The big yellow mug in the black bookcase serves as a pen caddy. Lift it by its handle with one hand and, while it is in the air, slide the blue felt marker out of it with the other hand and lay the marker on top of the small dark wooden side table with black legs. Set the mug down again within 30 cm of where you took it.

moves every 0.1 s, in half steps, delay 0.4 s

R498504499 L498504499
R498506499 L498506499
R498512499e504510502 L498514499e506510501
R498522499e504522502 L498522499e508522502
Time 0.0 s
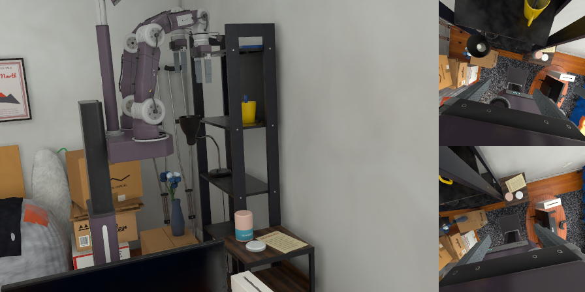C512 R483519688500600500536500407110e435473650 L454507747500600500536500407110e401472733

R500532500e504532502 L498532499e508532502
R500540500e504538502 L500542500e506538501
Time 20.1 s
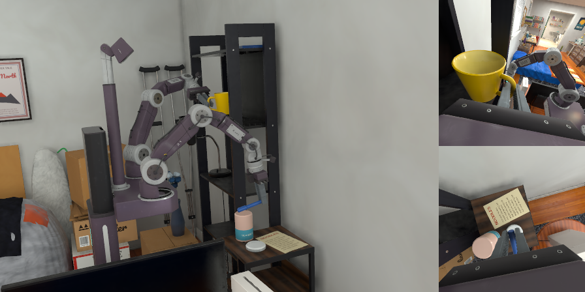C512 R541656673515599506532501405018e479554657 L487549748546544423413504451010e415538755

R516588472497504505500
R510580485
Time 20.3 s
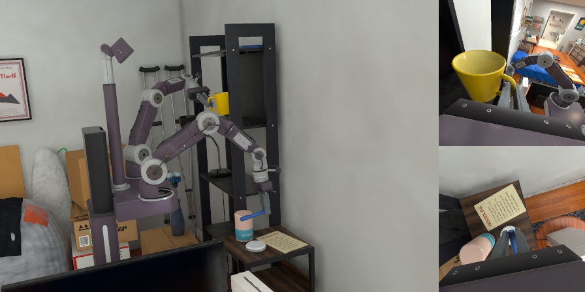C512 R544669667509600504529501404018e489567655 L487549748546544423413504451010e415538755

R505572494
R504566497500500496500
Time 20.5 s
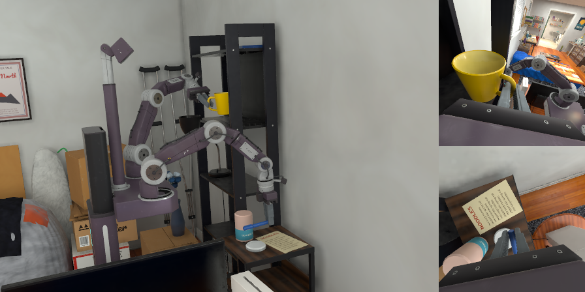C512 R546677664505600502528501404018e492572654 L487549748546544423413504451010e415538755

R503552499
R500538500
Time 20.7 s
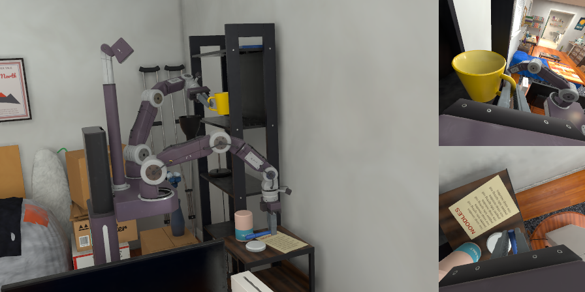C512 R548689660502600501526501404018e497585653 L487549747545544423413504451010e415538755

R499530502
R499524502
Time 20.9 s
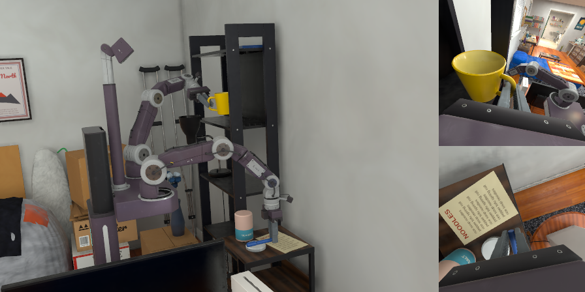C512 R548696660502600501526501404018e498590653 L487549747545544423413504451010e415538755

R500514500
hold
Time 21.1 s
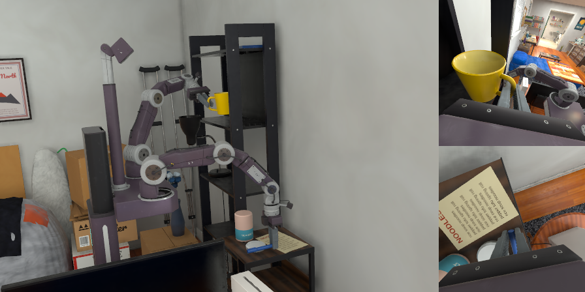C512 R549701660503600501526500404018e499594653 L487549747545544423413504451010e415538755

hold
hold
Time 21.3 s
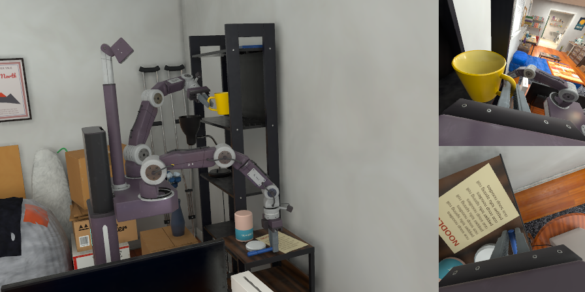C512 R548704660503600501526500404018e499596653 L487549747545544423413504451010e415538755

R500504500501500498510
R500504500501500498509
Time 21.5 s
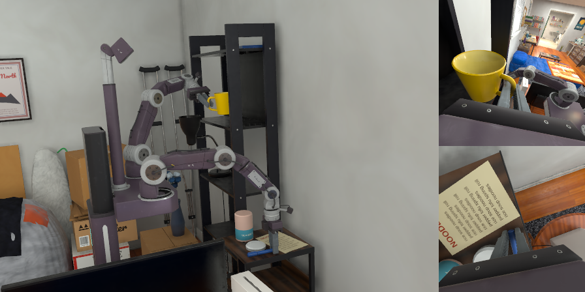C512 R549705660503600501526500404018e499597653 L487549748545544423413504451010e415538755

hold
hold
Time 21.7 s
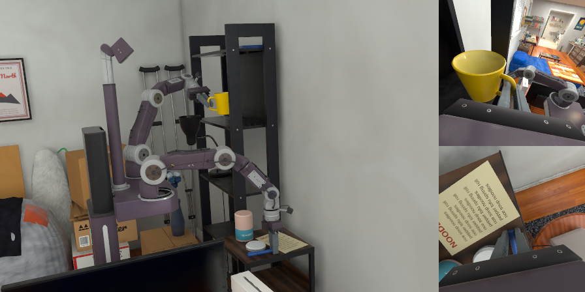C512 R549705660503600501526500404018e499597653 L487549747545544423413504451010e415538755

hold
hold
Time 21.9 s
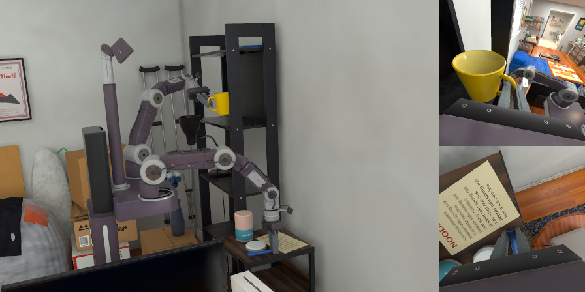C512 R548706660503600501526500404028e499597653 L487549747545544423413504451010e415538755

R500490500 L506508496501496498500
R498472499 L520518492501490498500
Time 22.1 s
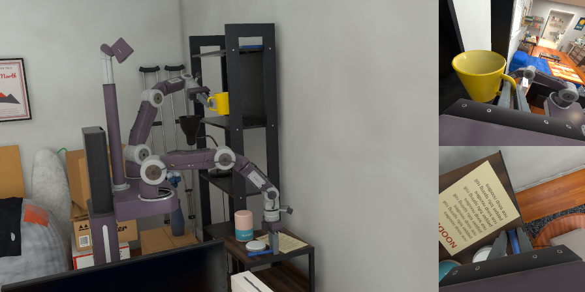C512 R549706660504600501526500404027e499597653 L487549747545544423413504451010e415538755

R496448498 L532528489499484497500
R493426496499500502500 L539534488501480498500
R487414495498500504500 L535534488501482498500
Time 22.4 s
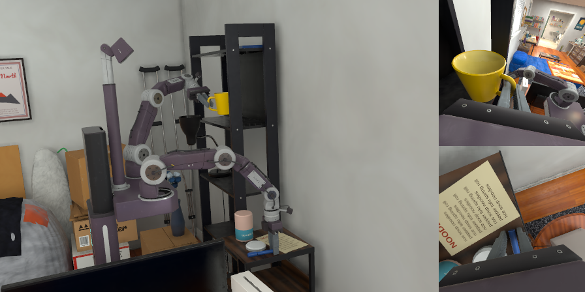C512 R549705660504600501526500404027e499596653 L488549747546544423413504450010e415538754

R481412493497500505500 L521530493501488498500
R477420493499500506500 L510526498501492498500
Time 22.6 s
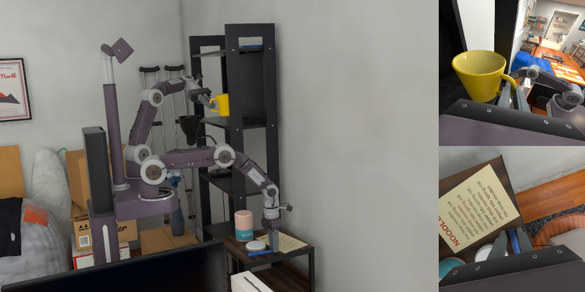C512 R548700660504600501526500404027e498591653 L492552746550544425416504446010e413537752

R477432493499500506500 L503524499
R477446493498500508500 L499522497
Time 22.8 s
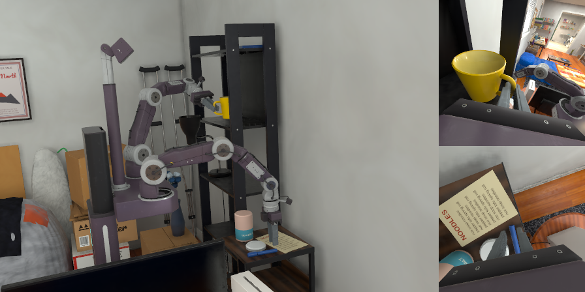C512 R547690659503600501526500404027e496583653 L496556745555544429420504440010e412536749

R481460493 L496520498
R487476495500500504500 L496516498
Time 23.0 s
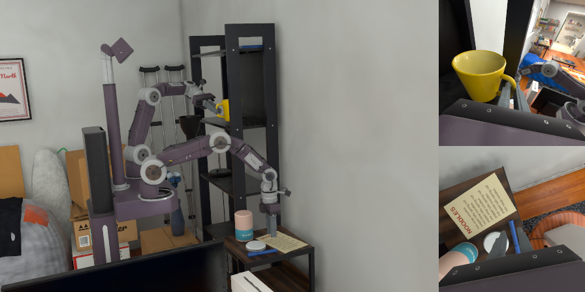C512 R545681658502600500526500404027e494576652 L498559745557544431422504438010e412536748

hold
R496500498499500502500
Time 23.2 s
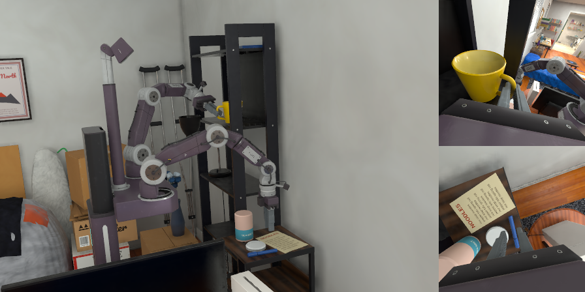C512 R543675658499600500526500404027e492571652 L498561745558544431422504437010e412535748

R498502499
L497502501
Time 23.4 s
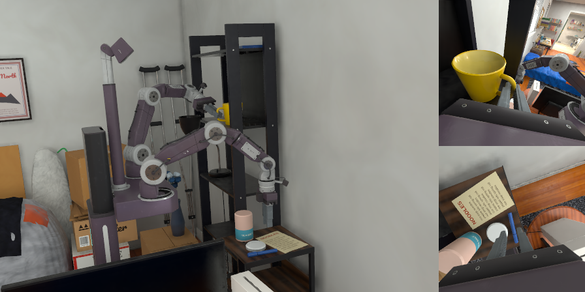C512 R542672657498600500526500404027e491570652 L498563745558544431422504437010e412535748

L497502501500500500519
hold
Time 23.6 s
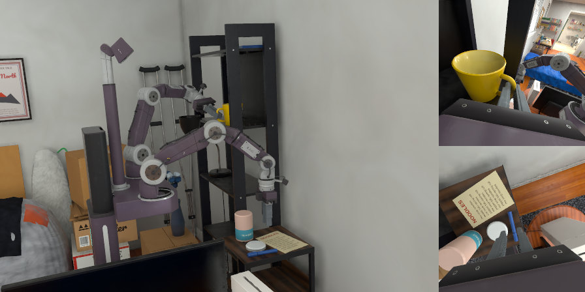C512 R541672657497600499526500404027e491569652 L498563744558544431422504437010e411535748

hold
hold
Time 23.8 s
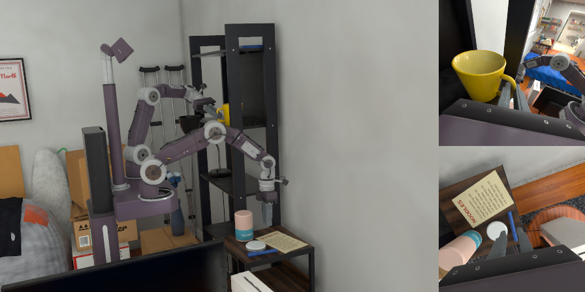C512 R542672657497600499526500404027e491569652 L498563745558544431422504437010e411535748

L493498505
L483492516
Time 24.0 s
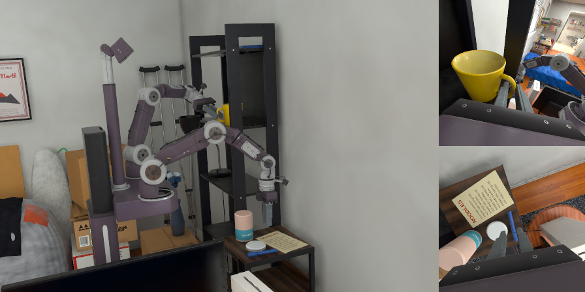C512 R542672657497600499526500404027e491570652 L498563745558544431422504437029e412535748

L472482529
L462474539
L460468545
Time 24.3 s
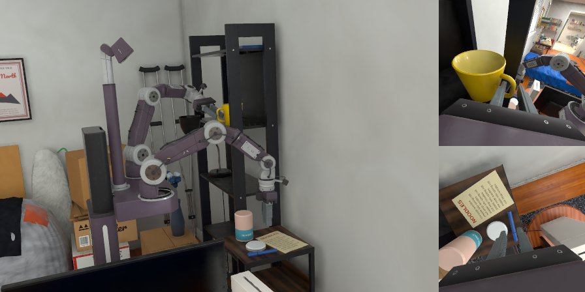C512 R542672657497600499526500404027e491570652 L498563745558544431422504437029e411535748

L460466545
L462468539
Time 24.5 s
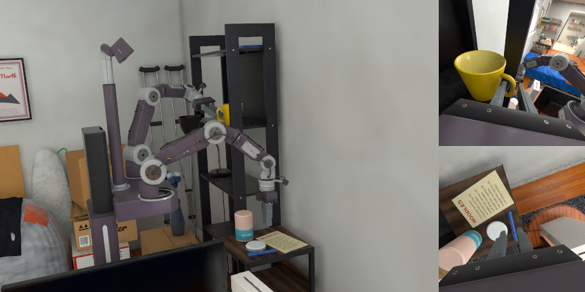C512 R542672657497600499526500404027e491570652 L496562746558544431422504437029e411535749

L468470533
L474476525
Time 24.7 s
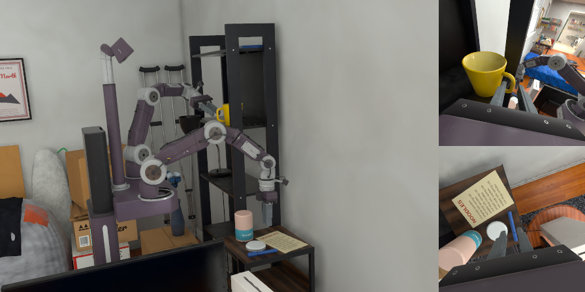C512 R542672657497600499526500404027e491570652 L492558752558544431422505437029e410536751

L479482519
L487490512
